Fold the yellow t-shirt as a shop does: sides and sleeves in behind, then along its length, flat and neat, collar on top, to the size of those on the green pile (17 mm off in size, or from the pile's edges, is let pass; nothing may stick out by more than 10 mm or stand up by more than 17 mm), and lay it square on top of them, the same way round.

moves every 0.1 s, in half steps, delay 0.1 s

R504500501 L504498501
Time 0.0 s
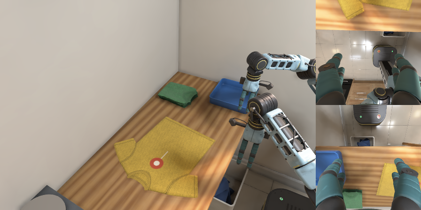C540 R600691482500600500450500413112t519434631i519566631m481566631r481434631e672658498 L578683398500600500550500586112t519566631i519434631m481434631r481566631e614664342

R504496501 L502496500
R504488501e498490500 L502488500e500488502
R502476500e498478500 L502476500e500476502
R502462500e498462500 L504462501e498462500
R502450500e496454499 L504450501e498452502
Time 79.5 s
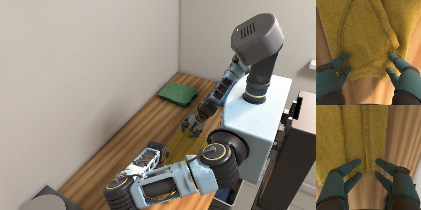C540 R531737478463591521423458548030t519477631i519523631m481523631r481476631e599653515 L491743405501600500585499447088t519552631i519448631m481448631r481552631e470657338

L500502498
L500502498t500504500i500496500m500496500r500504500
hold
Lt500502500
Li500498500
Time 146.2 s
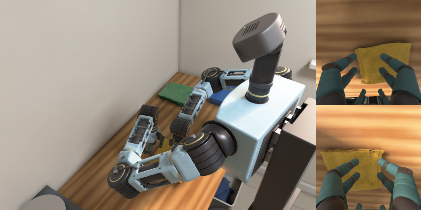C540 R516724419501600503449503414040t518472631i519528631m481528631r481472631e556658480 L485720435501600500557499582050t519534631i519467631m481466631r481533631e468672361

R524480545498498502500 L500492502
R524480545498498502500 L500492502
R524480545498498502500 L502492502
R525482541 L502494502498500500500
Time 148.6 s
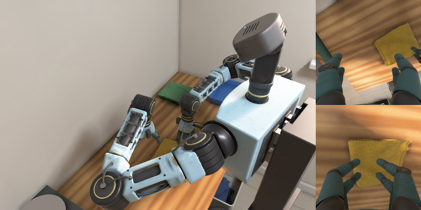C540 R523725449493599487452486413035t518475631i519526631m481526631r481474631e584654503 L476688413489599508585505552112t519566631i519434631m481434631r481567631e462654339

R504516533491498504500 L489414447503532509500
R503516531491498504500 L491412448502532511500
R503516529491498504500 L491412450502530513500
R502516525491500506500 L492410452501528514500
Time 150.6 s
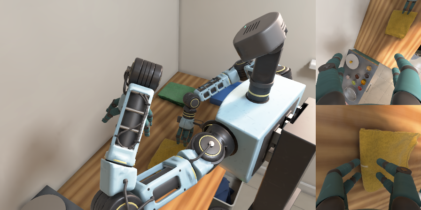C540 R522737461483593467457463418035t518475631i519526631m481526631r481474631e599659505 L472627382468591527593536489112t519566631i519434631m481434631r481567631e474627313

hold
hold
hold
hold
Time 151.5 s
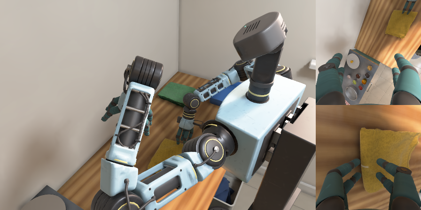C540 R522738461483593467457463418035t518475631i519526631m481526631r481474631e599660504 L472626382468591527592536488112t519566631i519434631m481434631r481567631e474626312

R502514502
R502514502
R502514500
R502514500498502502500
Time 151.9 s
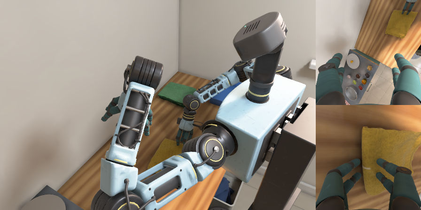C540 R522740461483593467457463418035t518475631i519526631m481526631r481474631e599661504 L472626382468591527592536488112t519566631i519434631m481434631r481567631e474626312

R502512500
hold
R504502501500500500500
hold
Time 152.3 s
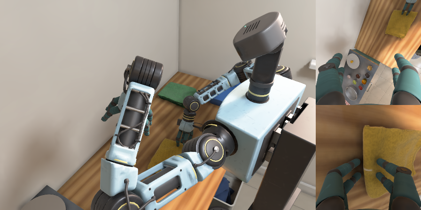C540 R522742462482592466456462419035t518475631i519526631m481526631r481474631e599662504 L472626382468591527592536488112t519566631i519434631m481434631r481567631e474626312

hold
R500500498
Rt500501500i500499500m500499500r500501500
R499502496t500505499i500493499m500493499r500507499
R499502496t500503500i500496500m500496500r500503500
R499502496t500510497i500486496m500485496r500514496
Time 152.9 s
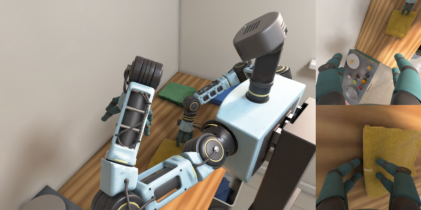C540 R522743461482593466456462418033t518476631i519525631m481525631r481476631e599662503 L472626382468591527592536488112t519566631i519434631m481434631r481567631e474626312

R501502496t500502500i500498500m500498500r500502500
R501502496t500507498i500489497m500489497r500511497
R501502496t500512496i500481493m500481492r500519492
R499502496t500522490i500469483m500469482r500532482
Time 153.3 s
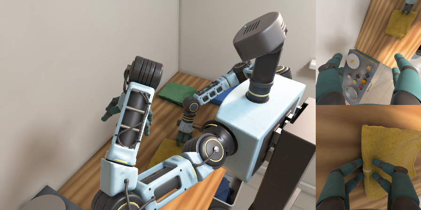C540 R522743461482593466456462418019t518482630i519517629m481516630r481484630e598663503 L472626382468591527592536488112t519566631i519434631m481434631r481567631e474626312

R499502496t500523488i500468479m500468479r500532479
R499502496t500518491i500474484m500473483r500527483
R501502494t500520490i500472481m500471481r500530480
R501502494t500523488i500468477m500467476r500534476
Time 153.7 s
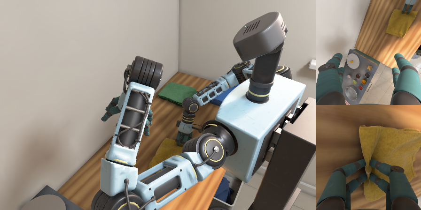C540 R521744460482593466456462418002t518490627i519508627m481508627r481491627e597663503 L472626382468591527592536488112t519566631i519434631m481434631r481567631e474626312

R501502494t500523487i500467476m500466475r500535475
R499502496t500524486i500466475m500465474r500535474
R499502496i500466474m500465473r500535473
R499502496
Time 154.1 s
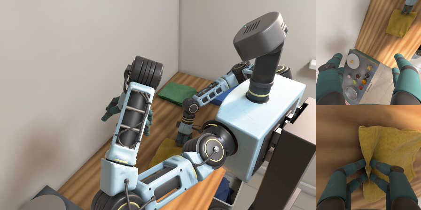C540 R521744459482593466456462418002t518490628i519508627m481508628r481492628e597663503 L472626382468591527592536488112t519566631i519434631m481434631r481567631e474626312

R501502496r500536472
R501502496
hold
hold
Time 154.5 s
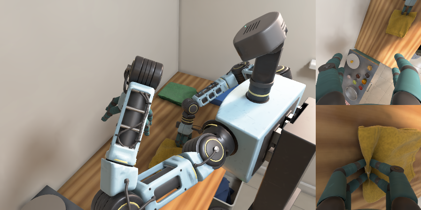C540 R521744459482593466456462418002t518490628i519508627m481508628r481492628e596664502 L472626382468591527592536488112t519566631i519434631m481434631r481567631e474626312

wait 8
R502494498
R502486498
R502478498
R500472498
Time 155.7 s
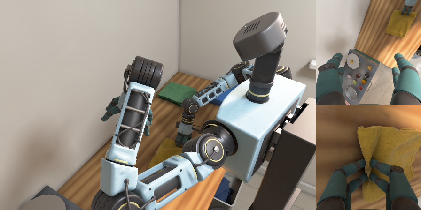C540 R521743458482593466456462418002t518490628i519508627m481508628r481492628e596663503 L472626382468591527592536488112t519566631i519434631m481434631r481567631e474626312

R500468498
R500464498
R501462496504500499500
R499460496507500497500
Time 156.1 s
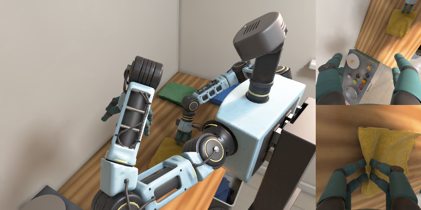C540 R520738458482593466456462418002t518490628i519508627m481508628r481492628e597661503 L472626382468591527592536488112t519566631i519434631m481434631r481567631e474626312

R497460493509500496500
R497460491507500495500
R496458489507500495500
R496460487507498495500e477476504
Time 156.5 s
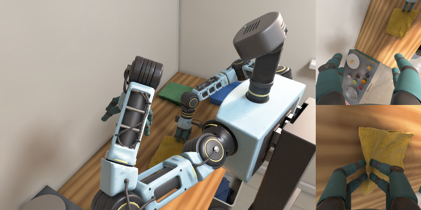C540 R520732457484594470455466417002t518490628i519508627m481508628r481492628e595659504 L472626382468591527592536488112t519566631i519434631m481434631r481567631e474626312

R496460487509498496500
R496464487509500497500i500466474
R494466487507500497500
R494468487507500497500
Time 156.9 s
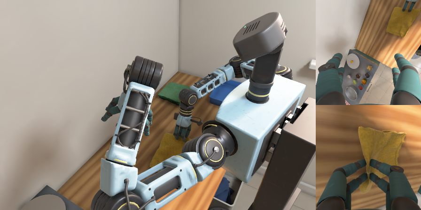C540 R519725455487596475455471415002t518490628i519508627m481508628r481492628e592655505 L472626382468591527592536488112t519566631i519434631m481434631r481567631e474626312

R496472487505500497500
R498476489505500497500
R499484494
hold
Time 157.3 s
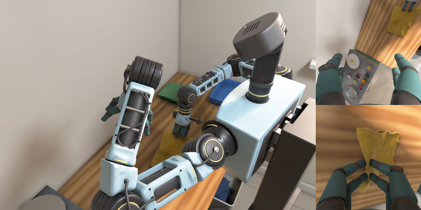C540 R518720453488597478454475415002t518490628i519508627m481508628r481492628e589653504 L472626382468591527592536488112t519566631i519434631m481434631r481567631e474626312

hold
hold
R500494498502500500500
R501488496
R499480494504500499500
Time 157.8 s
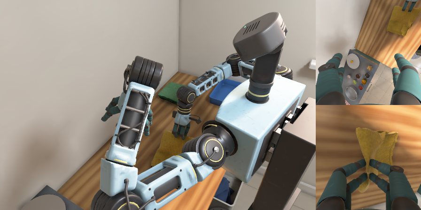C540 R517719453489597479454476414002t518490628i519508627m481508628r481492628e588652504 L472626382468591527592536488112t519566631i519434631m481434631r481567631e474626312

R499476494
R497470491505500497500
R497466491507500497500
R497462491507500497500
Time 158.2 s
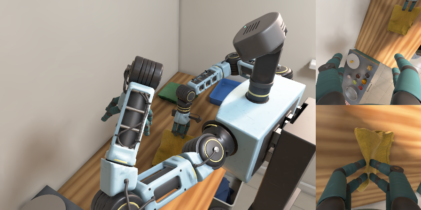C540 R517716452489598481454478414002t518490628i519508627m481508628r481492628e586651504 L472626382468591527592536488112t519566631i519434631m481434631r481567631e474626312

R497460491507500497500
R497456491507500495500
R499454494507500495500
R501452494509500496500
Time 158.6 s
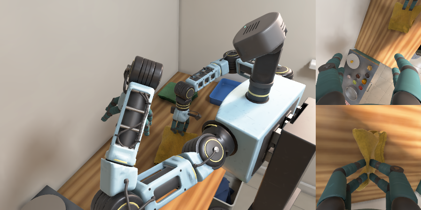C540 R516709451492598485454483413002t518490628i519507627m481508628r481492628e583648504 L472626382468591527592536488112t519566631i519434631m481434631r481567631e474626312

R501450496509500496500
R502448498509502496500
R502446500507502495500t500525485
R502444500507502495500e483462495
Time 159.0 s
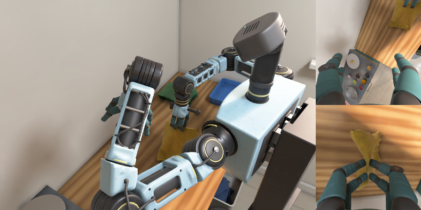C540 R516701450494599490453488413002t518490628i519507627m481508628r481491628e579643503 L472626382468591527592536488112t519566631i519434631m481434631r481567631e474626312

R500444500507502495500
R500446500509504496500m500465473
R500450500509504496500
R502452502507508497500
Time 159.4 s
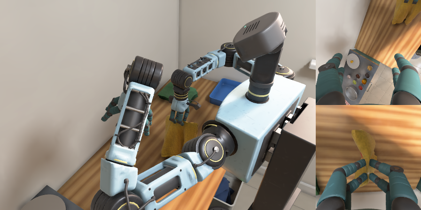C540 R515692450497600494451493413002t518489628i519507627m481508628r481491628e576637502 L472626382468591527592536488112t519566631i519434631m481434631r481567631e474626312

R503456505505512497500
R506460511505518497500
R507464516503522496500
R510466522502524498500
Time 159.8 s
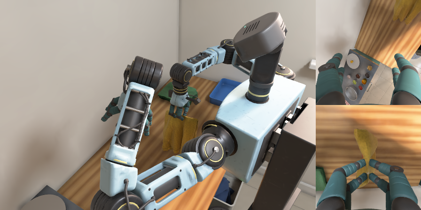C540 R515684451498600498446497416002t518489628i519507627m481508628r481491628e575633501 L472626382468591527592536488112t519566631i519434631m481434631r481567631e474626312

R512470525502522498500
R514474525502520498500
R512478525502516498500
R511480520502514498500
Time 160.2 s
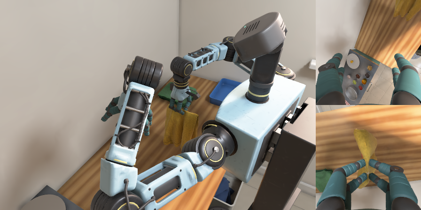C540 R517679455499600499435499424002t518489628i519507627m481508628r481491628e577631502 L472626382468591527592536488112t519566631i519434631m481434631r481567631e474626312

R509484516502512498500
R506490511
hold
hold
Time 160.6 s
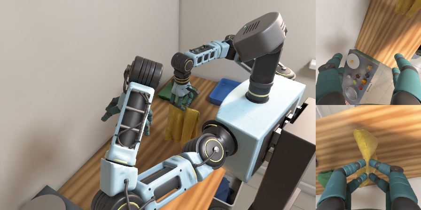C540 R518676458500600500430500429002t518489628i519507627m481508628r481491628e579629503 L472626382468591527592536488112t519566631i519434631m481434631r481567631e474626312

hold
hold
hold
hold
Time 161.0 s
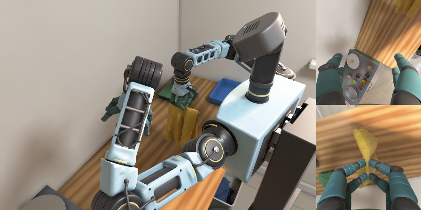C540 R518676458500600500430500429002t518489628i519507627m481508628r481491628e579629503 L472626382468591527592536488112t519566631i519434631m481434631r481567631e474626312

hold
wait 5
R505498505500504500500
R508498512500508500500
R513498521500512500500
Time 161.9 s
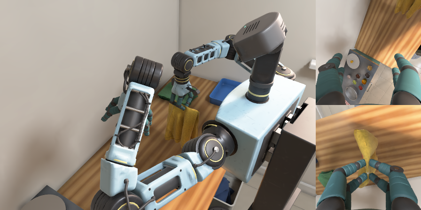C540 R518676459500600500429500430002t518489628i519507627m481508628r481491628e579629503 L472626382468591527592536488112t519566631i519434631m481434631r481567631e474626312

R514498525500516500500
R517498531500518500500
R518498536500520500500
R519498542502524500500
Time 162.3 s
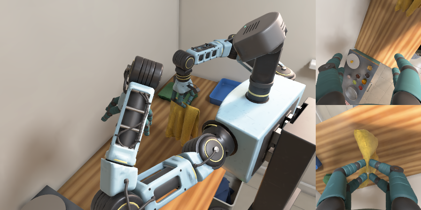C540 R520676463500600500423500436002t518489628i519507627m481508628r481491628e583630505 L472626382468591527592536488112t519566631i519434631m481434631r481567631e474626312

R522498547502526500500
R523498551502530500500
R525498553500532500500
R526498558500534500500e550496513
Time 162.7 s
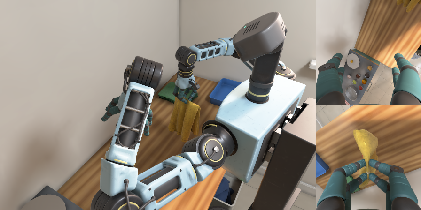C540 R523676471500600501414500449002t518489628i519507627m481508628r481491628e589630507 L472626382468591527592536488112t519566631i519434631m481434631r481567631e474626312

R528498560500536500500
R529498562500538500500t501525485
R531498565502538500500
R532498569502540500500
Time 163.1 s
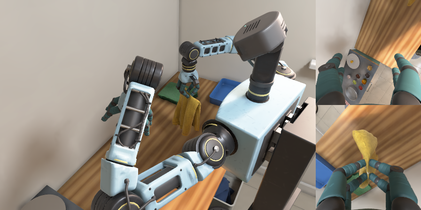C540 R527676481500600500405500469001t517490628i519507627m481508628r481492628e597630509 L472626382468591527592537488112t519566631i519434631m481434631r481567631e474626312

R534498571502542500500
R534498571500542500500
R536500572500542500500i500466474
R536500572500536500500
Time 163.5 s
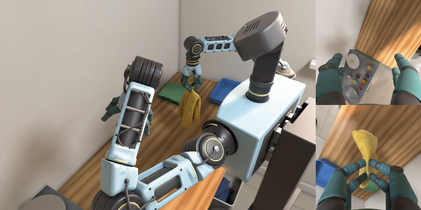C540 R533675494500600500400500492001t517490628i519507627m481508628r481492628e606630510 L472626382468591527592536488112t519566631i519434631m481434631r481567631e474626312

R538500572500530500500
R537498574502526500500
R537498574502522500500
R536500572502522500500
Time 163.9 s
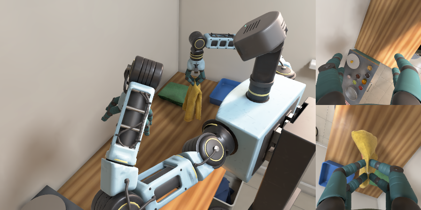C540 R539676506500600500401500510001t517490628i519507627m481508628r481492628e614631510 L472626382468591527592536488112t519566631i519434631m481434631r481567631e474626312

R536500572500520500500
R536500572500520498500e529496495
R536500570500520498500
R536500568502520500500
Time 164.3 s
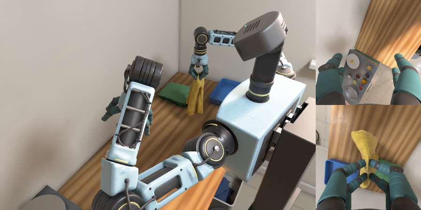C540 R545676519500600500402500522001t517490628i519507627m481508628r481492628e619632509 L472626382468591527592536488112t519566631i519434631m481434631r481567631e474626312

R535502565502518500500
R533502563502518500500
R532502561502518500500
R532502559500518500500
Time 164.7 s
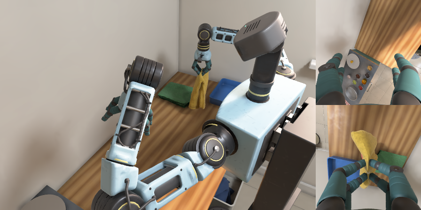C540 R550676530500600500405500533001t517490628i519507627m481508628r481492628e623632508 L472626382468591527592537488112t519566631i519434631m481434631r481567631e474626312

R531502554500516500500
R530500550500514500500
R526500547502514498500
R525500543502512498500
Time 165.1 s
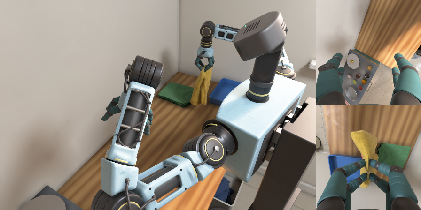C540 R555677540500600500409500541001t517490628i519507627m481508628r481492628e624632508 L472626382468591527592537488112t519566631i519434631m481434631r481567631e474626312

R521500538502512500500
R521500532502510500500
R517500528502510500500
R514500523500508500500
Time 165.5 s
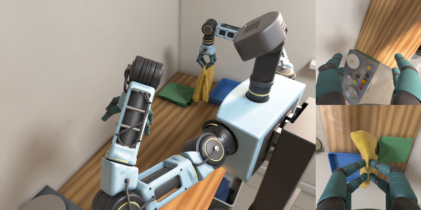C540 R559677546500600500412500547001t517490628i519507627m481508628r481492628e624632508 L472626382468591527592537488112t519566631i519434631m481434631r481567631e474626312

R511500518500506500500
hold
hold
R502498500
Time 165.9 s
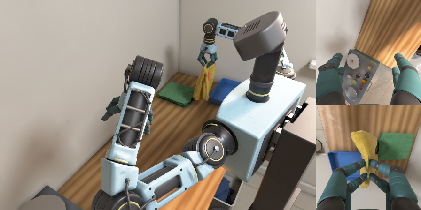C540 R560677549500600500413500550001t517490628i519507627m481508628r481492628e624633508 L472626382468591527592537488112t519566631i519434631m481434631r481567631e474626312

R502498498
hold
hold
hold
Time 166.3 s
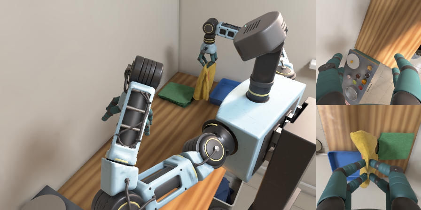C540 R560677550500600500413500550001t517490628i519507627m481508628r481492628e624633508 L472626382468591527592537488112t519566631i519434631m481434631r481567631e474626312

hold
R501498496
hold
hold
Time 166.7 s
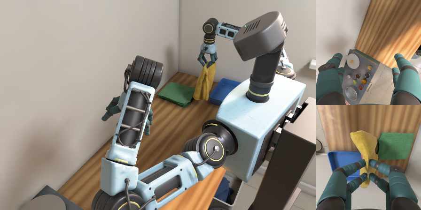C540 R560677549500600500413500550001t517490628i519507627m481508628r481492628e624633508 L472626382468591527592537488112t519566631i519434631m481434631r481567631e474626312

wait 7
R507498497500502500500 B501500501
R513498496 B502500503
R523498494500504500500 B504500506
R532498492500504500500 B506500508
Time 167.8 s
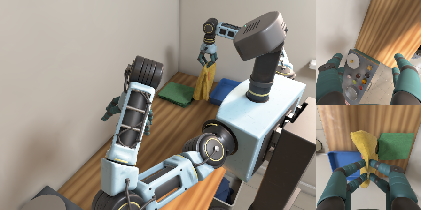C540 R560677549500600500413500550001t517490628i519507627m481508628r481492628e624633508 L472626382467591527592537489112t519566631i519434631m481434631r481567631e474626312

R543498489500506500500 B507501511
R553500489500506500500 B509501513
R562498485500508500500 B510501515
R570498484500508500500 B512500517
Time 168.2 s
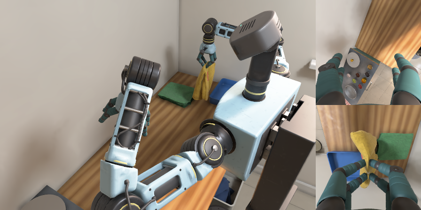C540 R559677550500600501413500550001t517490628i519507627m481508628r481492628e624633510 L470626381467591526593536492112t519566631i519434631m481434631r481567631e474626310

R578498484498510500500 B513500519
R584498483498510500500 B514501521
R589500482498512500500 B514501522
R593498478500512498500 B515501522
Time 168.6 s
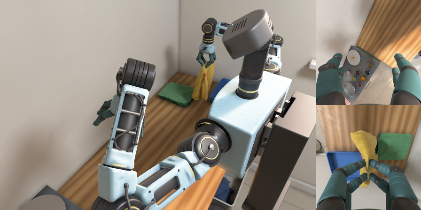C540 R558677550500600500413499549001t517490628i519507627m481508628r481492628e624634512 L466626378465591524593537497112t519566631i519434631m481434631r481567631e475626308

R598498477500512498500 B515501523
R600498477500512500500 B515501523
R600498477498512500500e574506448 B516501523
R598498477498512500500e570508448 B516501523
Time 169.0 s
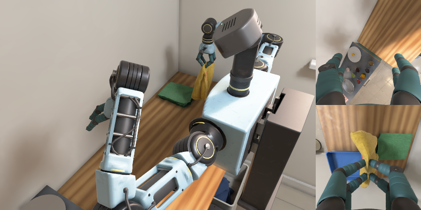C540 R558677550500600501413499549001t517490628i519507627m481508628r481492628e624634512 L462626374464591522593536503112t519566631i519434631m481434631r481567631e475626305

R593498478498512498500e565514447 Le498500502 B515501523
R591498480498512498500e561514446 B514501521
R589498480500512500500 B514501520
R583500481500510500500 B513501519
